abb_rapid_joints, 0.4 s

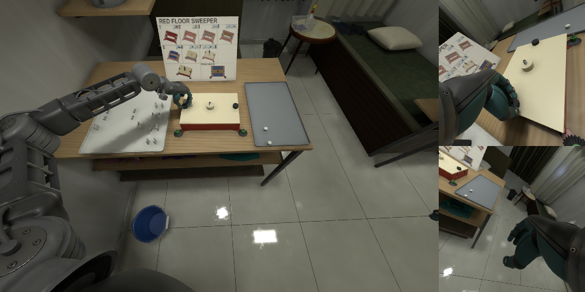R joints 64 97 -50 120 96 -65 8, 451 -408 1076, 0 0 -100, 95 30 0, 36, tips 15 21 124, 24 72 126, 6 72 125, -10 41 66. L joints 61 75 -65 95 81 -51 2, 582 428 919, 0 0 -100, -96 29 0, 19, tips 15 -29 124, 24 -62 125, 6 -65 125, -10 -41 57. Torso joints 297. Base. Head 29 61. Camera 217 32 1443, 42 23 -88, 49 -87 0
T_ROB_R: MoveAbsJ [64.4,97.4,-49.5,120.3,95.7,-64.5,8.3], vmax, fine, tool0;
T_ROB_R: g_MoveTo 35.9;
T_ROB_R: Set_thumb [15.1,21.5,124.1];
T_ROB_R: Set_index [24.0,72.4,125.7];
T_ROB_R: Set_middle [5.9,72.3,125.3];
T_ROB_R: Set_ring [-9.9,40.6,65.6];
T_ROB_L: MoveAbsJ [61.4,75.0,-64.6,94.9,81.4,-51.2,2.4], vmax, fine, tool0;
T_ROB_L: g_MoveTo 19.3;
T_ROB_L: Set_thumb [14.7,-29.2,123.6];
T_ROB_L: Set_index [24.1,-62.2,124.8];
T_ROB_L: Set_middle [6.1,-64.8,125.0];
T_ROB_L: Set_ring [-9.8,-41.4,57.0];
Set_torso [297.0];
Set_base [0.0,0.0,0.0];
Set_head [29.2,61.4];

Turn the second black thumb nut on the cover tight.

T_ROB_R: MoveAbsJ [64.4,97.3,-49.5,120.2,95.6,-64.6,8.3], vmax, fine, tool0;
T_ROB_R: g_MoveTo 36.2;
T_ROB_R: Set_thumb [14.7,20.7,124.3];
T_ROB_R: Set_index [24.0,72.3,125.7];
T_ROB_R: Set_middle [6.0,72.8,125.4];
T_ROB_R: Set_ring [-9.9,40.5,65.1];
T_ROB_L: MoveAbsJ [62.0,65.7,-59.4,75.1,107.8,-69.3,-55.8], vmax, fine, tool0;
T_ROB_L: g_MoveTo 4.3;
T_ROB_L: Set_thumb [16.4,-48.9,116.6];
T_ROB_L: Set_index [22.2,-51.5,121.1];
T_ROB_L: Set_middle [6.1,-55.8,121.0];
T_ROB_L: Set_ring [-10.8,-42.7,55.7];
